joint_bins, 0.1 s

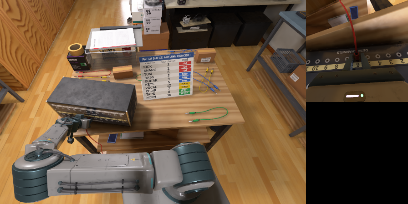R joints -81 78 -46 88 18 23 77, 532 376 811, 56 -25 -79, 42 91 1, 23. Torso joints 607. Base. Head -17 54. Camera -6 129 1609, 56 -17 -81, -29 -96 0

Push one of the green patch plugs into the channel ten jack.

126 124 128 132 127 128 127 53 128 128 128 128 128 128
